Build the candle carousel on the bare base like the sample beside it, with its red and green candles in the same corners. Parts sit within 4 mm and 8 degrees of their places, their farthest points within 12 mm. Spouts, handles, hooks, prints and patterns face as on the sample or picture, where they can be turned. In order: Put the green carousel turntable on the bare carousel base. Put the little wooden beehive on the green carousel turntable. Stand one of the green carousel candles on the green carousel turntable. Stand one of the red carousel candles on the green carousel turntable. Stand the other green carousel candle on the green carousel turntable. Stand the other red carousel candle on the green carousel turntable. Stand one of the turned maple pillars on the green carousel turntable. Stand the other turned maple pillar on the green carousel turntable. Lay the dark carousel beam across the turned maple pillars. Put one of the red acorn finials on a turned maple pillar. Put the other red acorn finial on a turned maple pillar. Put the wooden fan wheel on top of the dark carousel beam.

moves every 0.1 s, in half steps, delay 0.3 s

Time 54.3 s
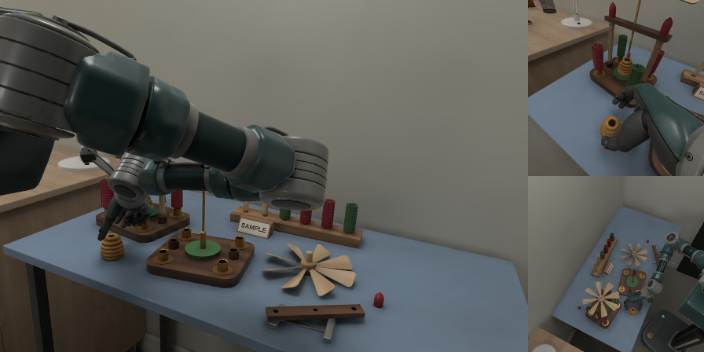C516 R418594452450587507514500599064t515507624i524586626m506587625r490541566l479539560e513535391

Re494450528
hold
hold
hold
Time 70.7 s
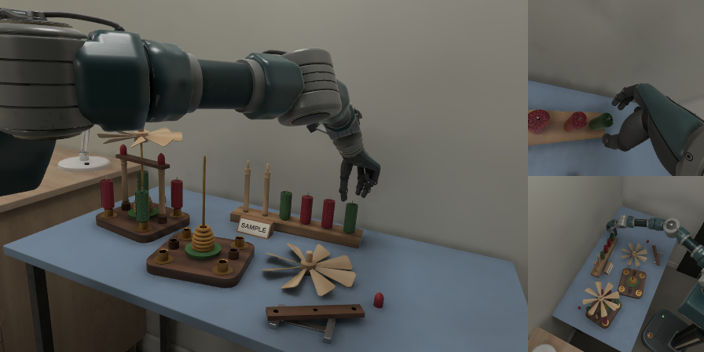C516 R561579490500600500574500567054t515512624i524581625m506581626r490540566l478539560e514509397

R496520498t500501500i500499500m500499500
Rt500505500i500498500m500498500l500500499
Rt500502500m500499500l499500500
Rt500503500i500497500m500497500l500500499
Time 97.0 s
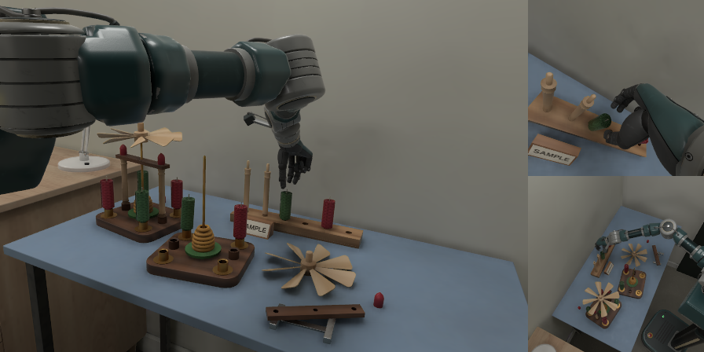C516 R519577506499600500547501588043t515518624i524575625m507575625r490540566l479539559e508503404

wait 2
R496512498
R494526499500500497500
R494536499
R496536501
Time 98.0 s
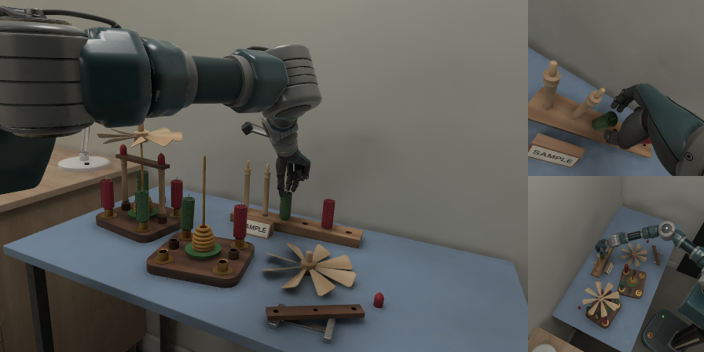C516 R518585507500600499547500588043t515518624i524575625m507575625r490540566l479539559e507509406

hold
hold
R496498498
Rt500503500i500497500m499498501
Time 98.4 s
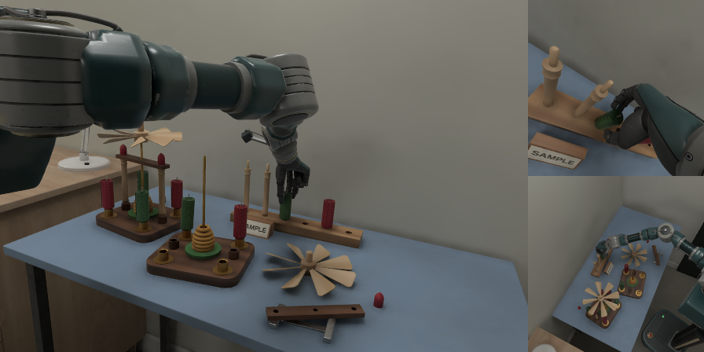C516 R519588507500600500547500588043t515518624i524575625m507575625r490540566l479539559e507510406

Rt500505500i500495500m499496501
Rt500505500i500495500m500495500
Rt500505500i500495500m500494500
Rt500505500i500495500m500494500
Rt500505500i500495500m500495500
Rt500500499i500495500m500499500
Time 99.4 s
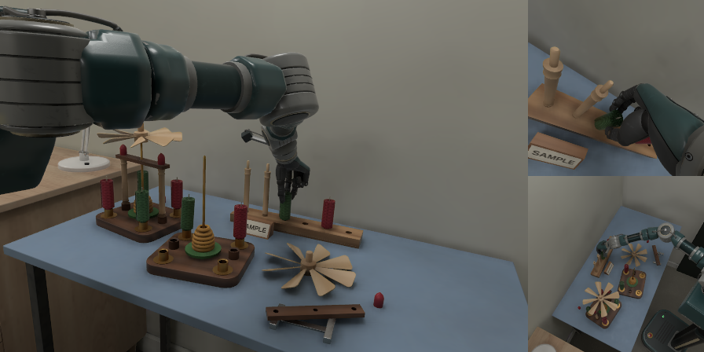C516 R519588507500600500547500588028t515524625i524566626m506567626r490540566l479539559e507510406

Ri498484495m499485494r500500497l501501498
Rl501501498
Rt503525491r500500497l500500498
Rr500500497l500500498
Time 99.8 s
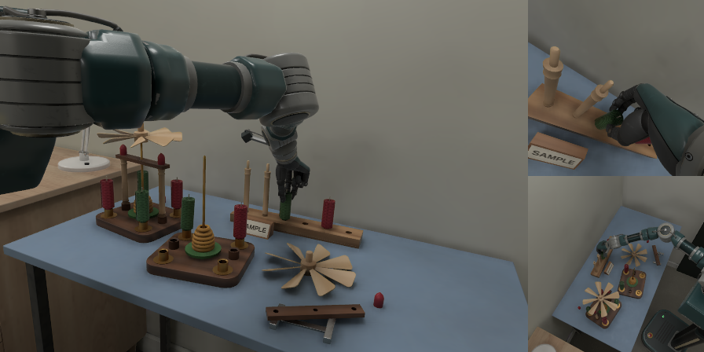C516 R519588506500600500547500588020t515530623i524565625m506565625r490540563l479539556e507510406

R497494500
R497480500r500501498l500501498
R495462496e505476496
R492446483500502500500e512456486
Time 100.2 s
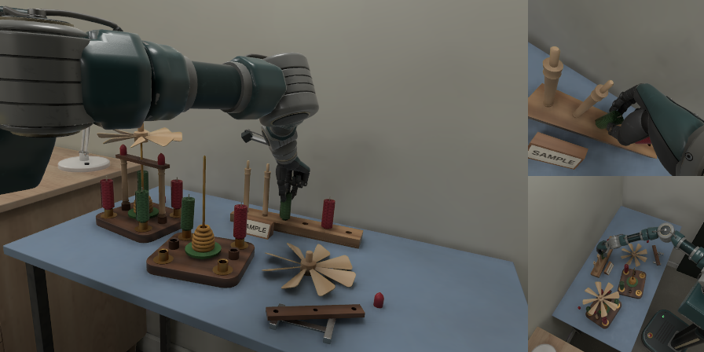C516 R519588506500600500547500588016t515532623i523563625m506563624r490540560l479540554e507510406

R489440466500504500500r499501499l500501499
R482442438500512500500
R476448413500522500500
R470454399500530500500t502523491r500501499
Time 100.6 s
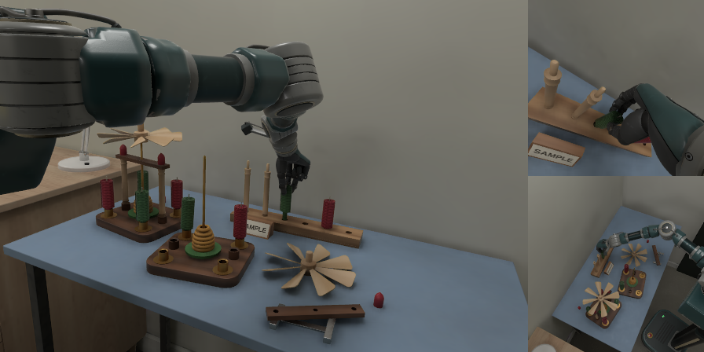C516 R518581505500600500547500588015t515532623i523563625m506562624r490541558l479541552e508504404

R466460397500534500500e523446442
R463466397497536500500e517452447
R460472397497538500500e513462452
R458478396498538501500e509470460
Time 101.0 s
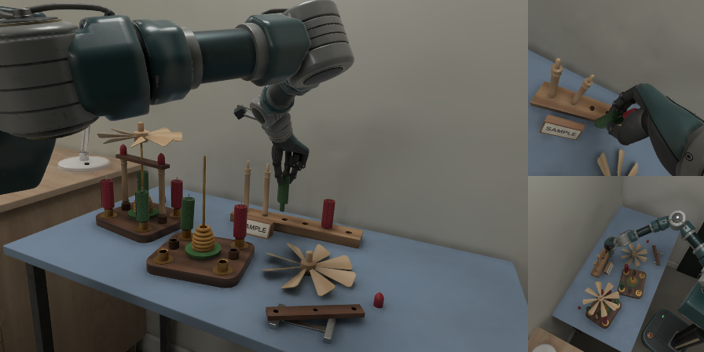C516 R514570486500600501562499579015t515532623i523563625m506562624r490542557l478542551e517488389

R452484396498540501500e506474468
R446492398497538500500e503482478
R440502402497536500500e501490489
R433514407497536500500e498498504
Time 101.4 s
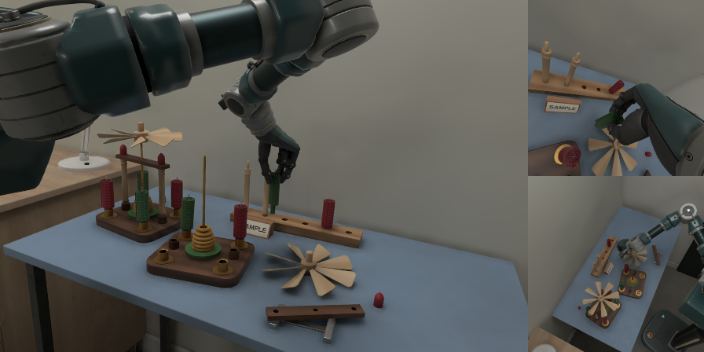C516 R506564465500600501581500559015t514532623i523562625m506562624r490542556l478542551e519481379

R430524413497534500500e495506519
R430538425497528500500e493516533
R435544439498524501500e490528543
R454546460498518501500e491532540
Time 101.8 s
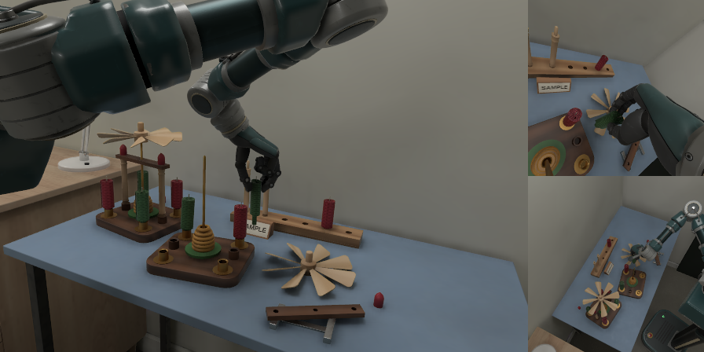C516 R494565444500600501593499536015t514532623i523562625m506562624r490542556l478542551e519480379

R473538478498510501500
R485522491497504500500
hold
hold
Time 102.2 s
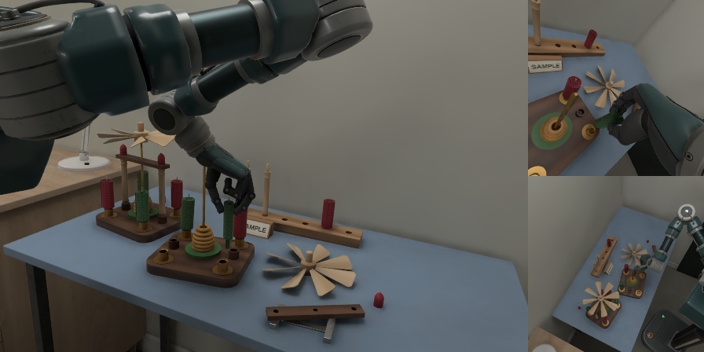C516 R483574433500600500598500521015t514532623i523562625m506562624r490542556l478542551e517485387

R498498501500500500500
hold
hold
hold
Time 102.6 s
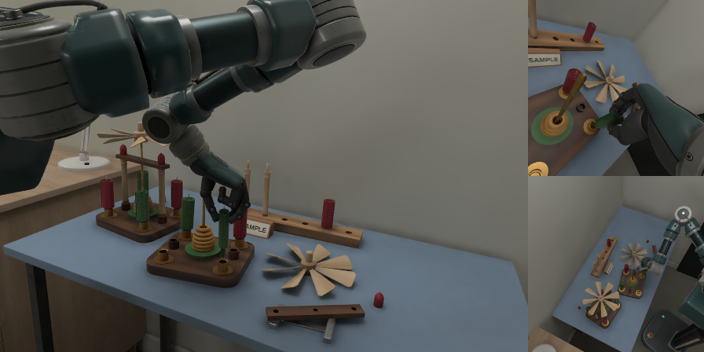C516 R483575432500600499598500520015t514532623i523562625m506562624r490542556l478542551e517486388

R498500501
hold
hold
hold
R496500501
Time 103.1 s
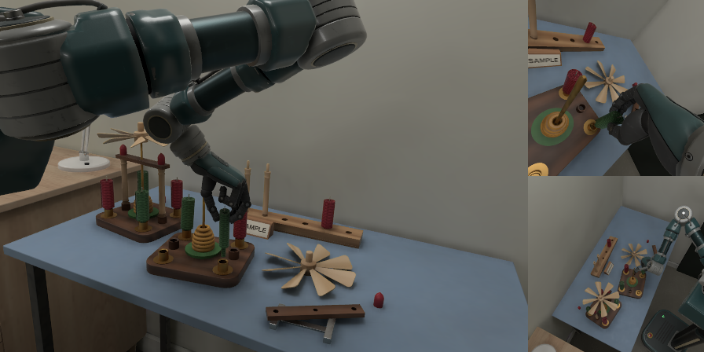C516 R483575433500600499598500520015t514532623i523562625m506562624r490542556l478542551e517486388

R494504502
R492508503
R494510502
R496510501
R496512501
R497512500
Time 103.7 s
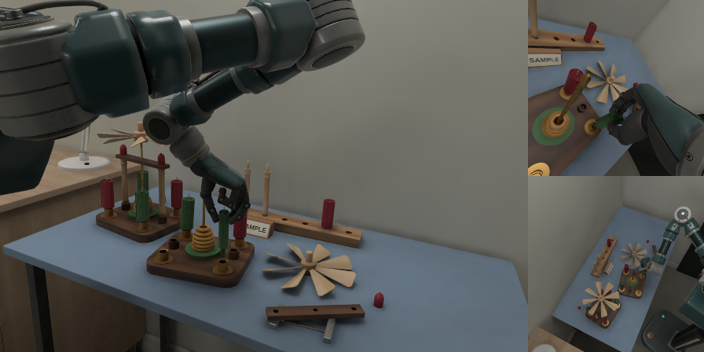C516 R482577433500600499598500520015t514532623i523562625m506562624r490542556l478542551e516487389

R497510500
R497510500
R497512500
R497512500
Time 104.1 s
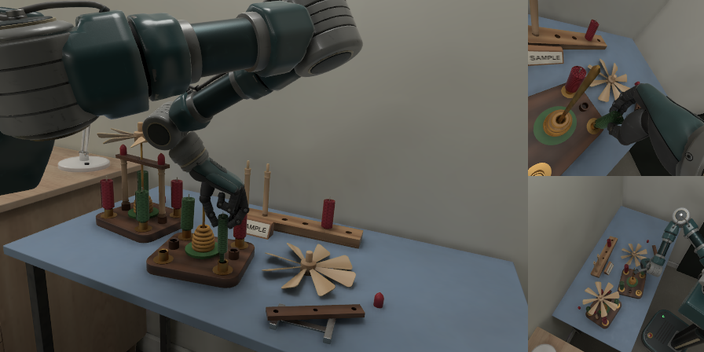C516 R482579433500600499598500520015t514532623i523562625m506562624r490542556l478542551e516489390

R497512500e504516499
R497512500e506522498
R499512498e509528493
R499512498e508524494
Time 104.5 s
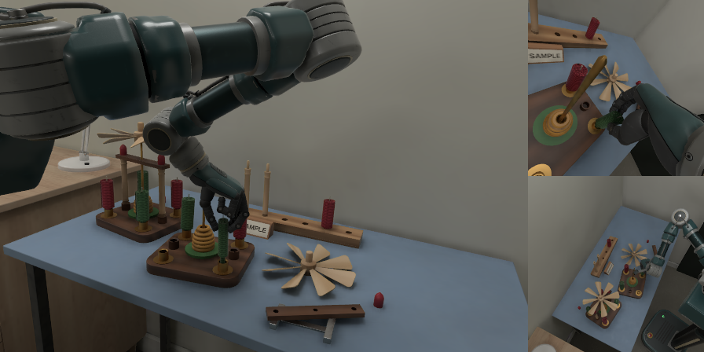C516 R482581433500600499598500520015t514532623i523562625m506562624r490542556l478542551e517492391

R497512500e503520498
R497510500e500512500
R496514498e500508503
R499520498e500512503
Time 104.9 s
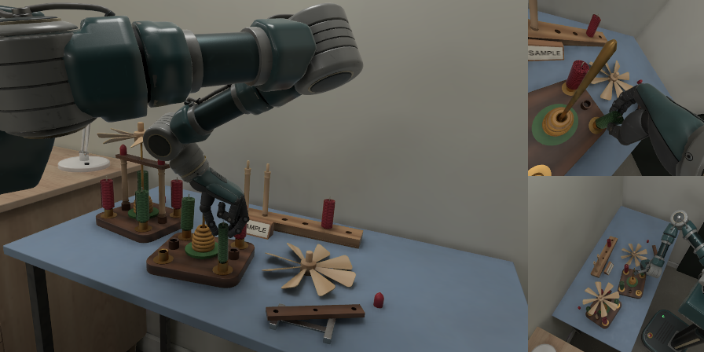C516 R482584433500600499598500520015t514532623i523562625m506562624r490542556l478542551e518495390

R498500501500500500500
Rt504524490i499489496r500501499
R497502500
hold
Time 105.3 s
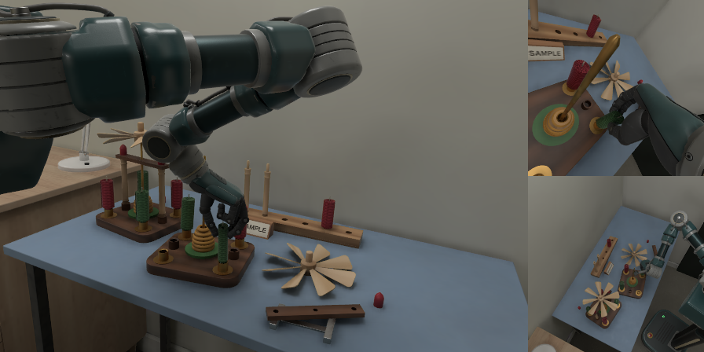C516 R482584434501600500598499520014t514533623i523562624m506562624r490542556l478542551e518496390

hold
hold
R497500500
hold
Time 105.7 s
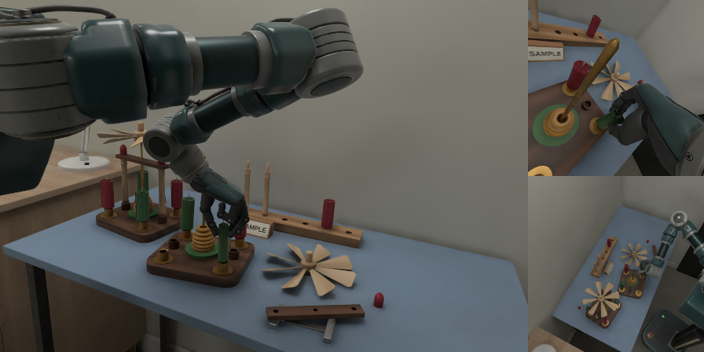C516 R482584434500600500598500520015t514533623i523562625m506562624r490543556l478542551e518496390

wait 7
Rt502513496i499493498m500493497
Rt500501500i500499500m500499500
Rt500499500i500501500m500501500
R497500500t500499500i500502500m500501500
Rt500500499i500502500m500502500
Rt500499500i500502500m500502500
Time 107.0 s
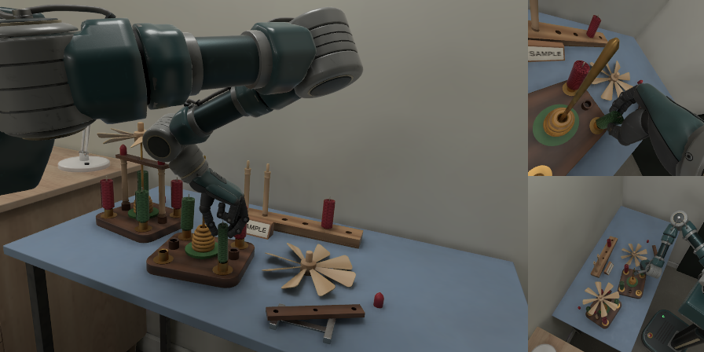C516 R482584434500600500598500520019t514530623i523564625m506564625r490543556l478542551e518496390

Rt501492500i500509500m500508500r500499502l500499502
Rt501488501i500511500m500512500r500498506l500499503
Ri500508500m500509500r500499505l501497504
Rt500495501i500502501m500503501r500499503l501499505
R497490500r500500502
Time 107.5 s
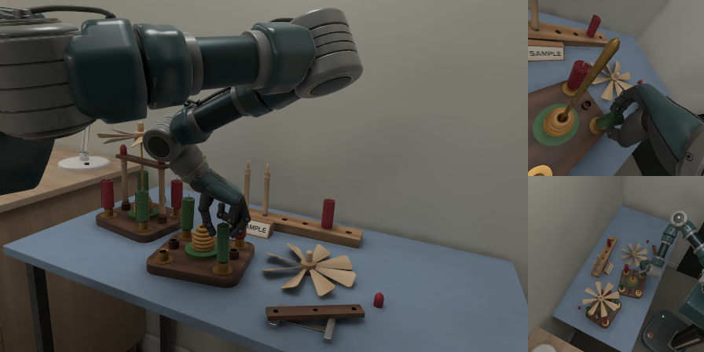C516 R482584434500600500598500520035t515523623i523573625m506572625r490542558l478541553e518496390

R498474497t500501500r500500502l500500503
R500456500r500500502
R502444503498498501500r500500502l500500502
R517442519498494501500r500500502
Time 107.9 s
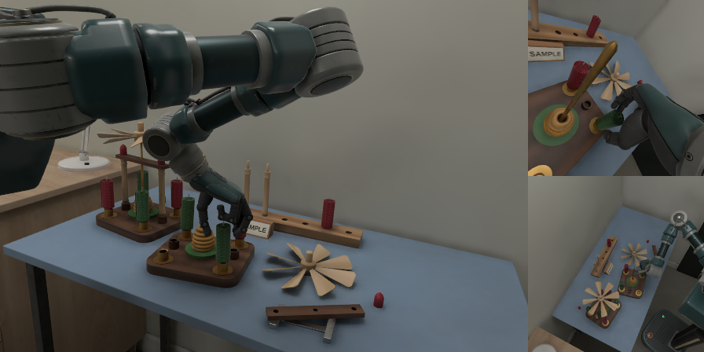C516 R482583434500600500598500520043t515517624i523575626m506576625r490541562l479540557e518496390

R541452544500490500500e509462465
R563466565500486500500r500499501e507472469
R575474574500482500500r500499501e510486470
R576478575500480500500e508494478
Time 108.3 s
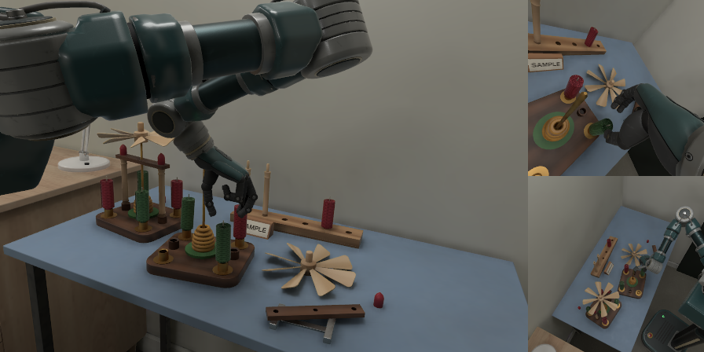C516 R487571438500600500597500524042t515518624i523575626m506575626r490541565l478539560e519488383

R576482575502480499500e506500488
R576486575502478499500e504504495
R576490575502476499500e503510498
R579492576502474499500e501514507
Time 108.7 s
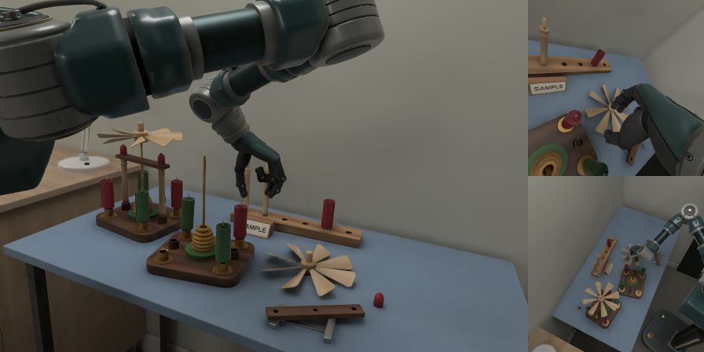C516 R503566454500600499593501537042t515519624i523575626m506575626r490540566l478539560e521485379

R579496576500472500500e498516514
R579500576500474500500
R576504575502480499500
R575510574502484499500
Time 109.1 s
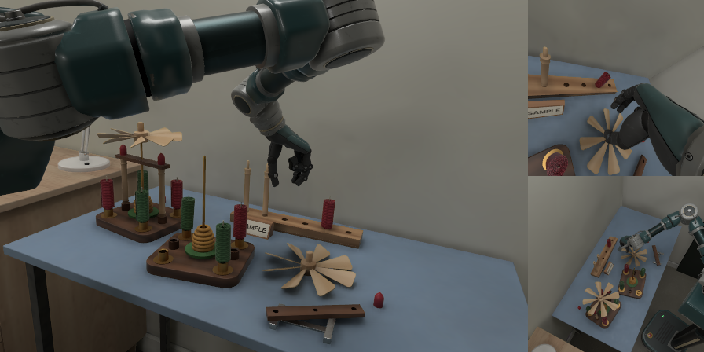C516 R517564468500600499586501551042t515519624i523575626m506575626r490540566l479539560e521487380

R575518574502488499500e479540554
R573530568502490499500
R562544558
R546552543502496499500
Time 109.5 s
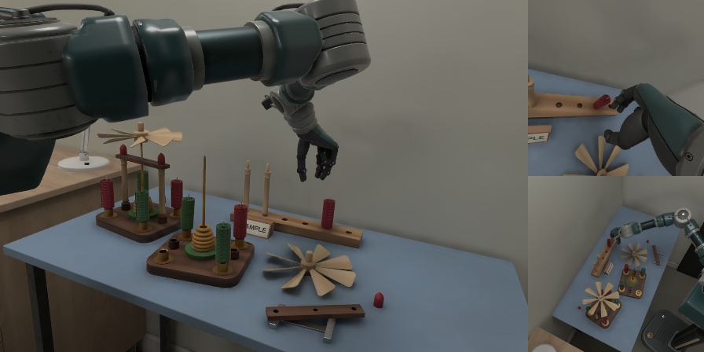C516 R534565484500600499578501563042t515519624i523575626m506575626r490540566l479539560e519492386

R524548524
R507534509
R498516501
hold
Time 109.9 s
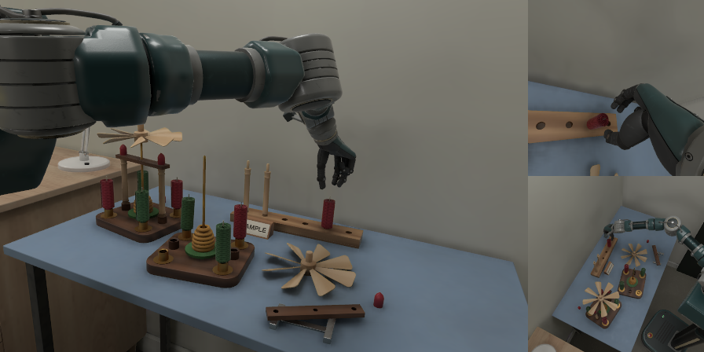C516 R547575496500600499575501566042t515519624i523575626m506575626r490540566l479539560e513505399

hold
hold
hold
R493500498
hold
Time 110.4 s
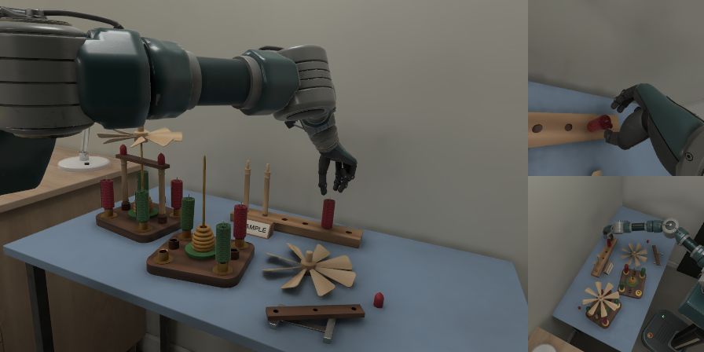C516 R547577496500600500575500566042t515519624i523575626m506575626r490540566l479539560e512507400

hold
hold
R496512498
R496526498
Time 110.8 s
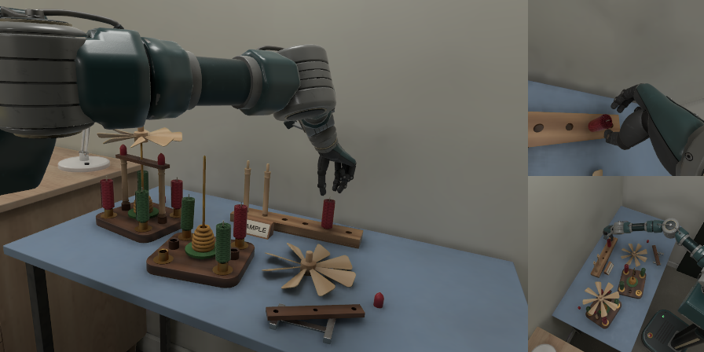C516 R547577496500600500575500566042t515519624i523575626m506575626r490540566l479539560e512507400

R496536501
R496536501
R494534499
R496526498
R496514498
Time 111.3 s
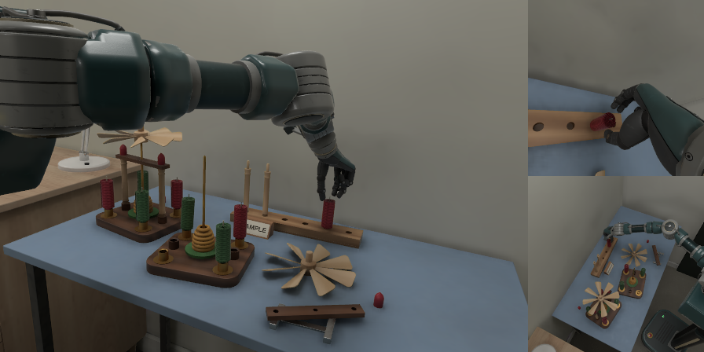C516 R547582496500600499575500566042t515519624i523575626m506575626r490540566l479539560e512510400

hold
hold
hold
hold
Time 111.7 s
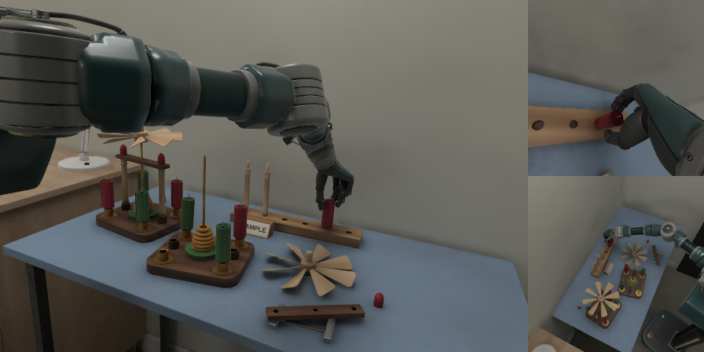C516 R547588496500600500575500566042t515519624i523575626m506575626r490540566l479539560e511513401

hold
R499498498
R499496498
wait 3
Rt500504501i501493500m500495500
hold
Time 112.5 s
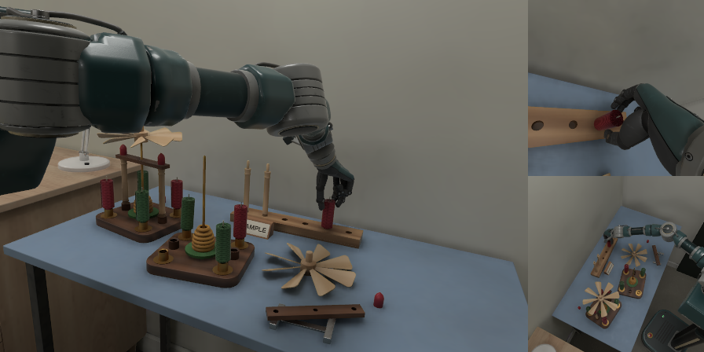C516 R547588496500600500575500566042t515519624i523575626m506575626r490540566l479539560e511513401

Rt500505500i500493499m500494500
Rt500506500i500493500m500495500
Rt500506500i500494500m500495500
Rt500500499i500499500m500494500
Rt500500499m500494499
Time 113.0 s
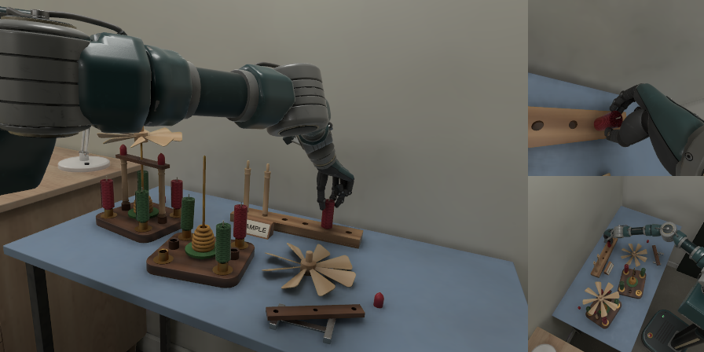C516 R547588496500600500575500566031t515523625i524567626m506569626r490540566l479539560e511513401

Rt501514497i499491498m500495498r500500499l500500499
Rt502527493i498486496m500492496r500500497l500500497
Rt502527492l501500497
Rt503524493i498487496m500491496r500500497
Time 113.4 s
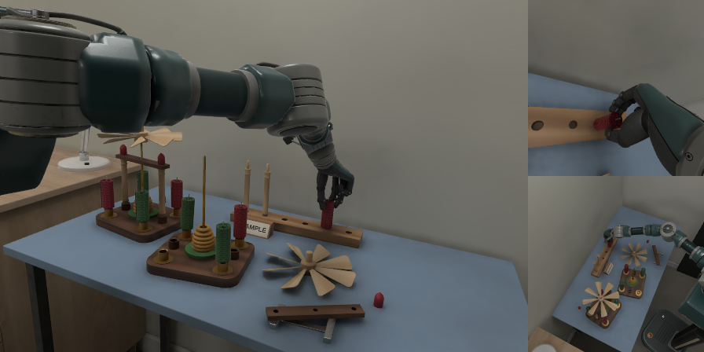C516 R547588496500600500575500566026t515523624i524564626m506564626r490540566l478539559e511513401

Rr500500497l501501498
Ri498487496m499490496l501500498
Rt503520494r500500497l500500498
Rl500500498
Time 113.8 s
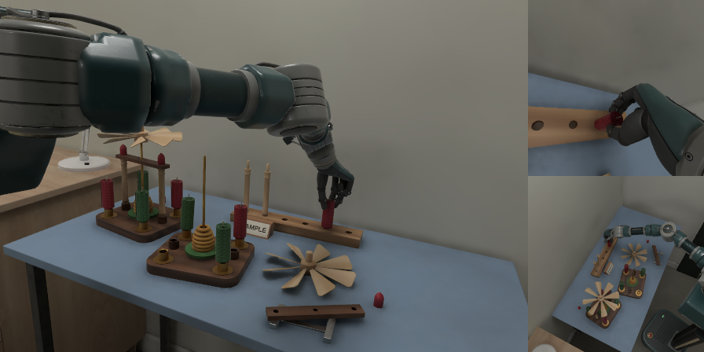C516 R547588496500600500575500566020t514529624i524563626m507564625r490540562l479540557e511513401

R496488498i498488496m500492497r500501497l500500498e498494504
R496470498e502484499
R488452497l500501498e506470495
R469446493
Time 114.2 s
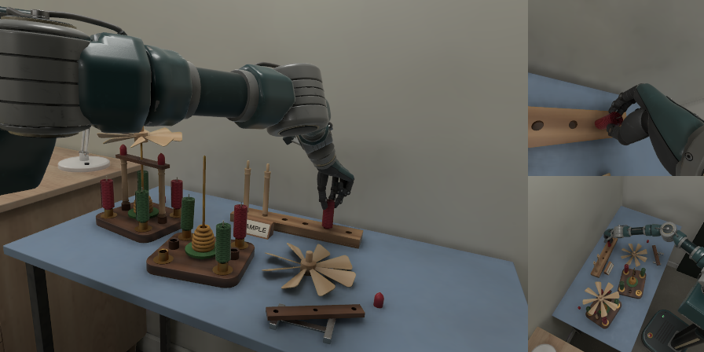C516 R547587496500600499575500566017t514530624i524561625m506563624r491540559l479540553e511513401

R443444488501502502500r499501499
R415448482501504502500
R397452478500506500500t503520493m499492496r499501499l500501499e505442484
R390456476499506498500t504523492i498487495m499491496r500501499
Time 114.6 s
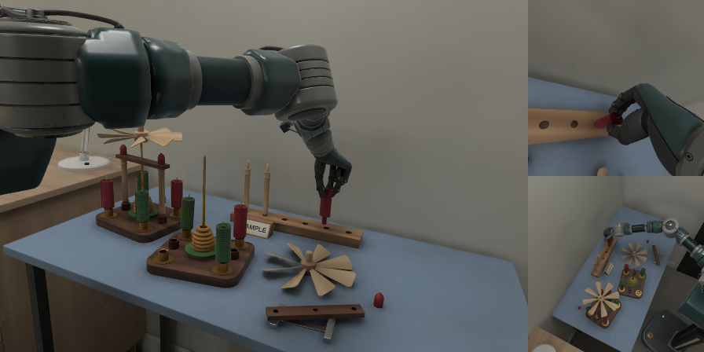C516 R541577495500600500575500566017t514530624i524561625m506563624r490541557l478541552e514504398

R389458474498506501500t504525490i498485494m499489495r500502499
R390462472498506501500t504526490i497484494
R392464468498506501500i497485494e490464503
R392464468498504501500e485462507
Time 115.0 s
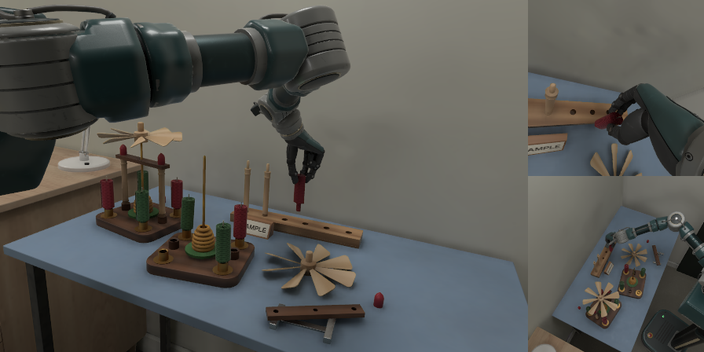C516 R520568490500600500578500563016t515531624i524561625m506562624r490542556l478542551e514493395

R390464466498504501500e483464508
R389464464500504500500e480468513
R391466460e478468514
R393466456498502501500e477470516
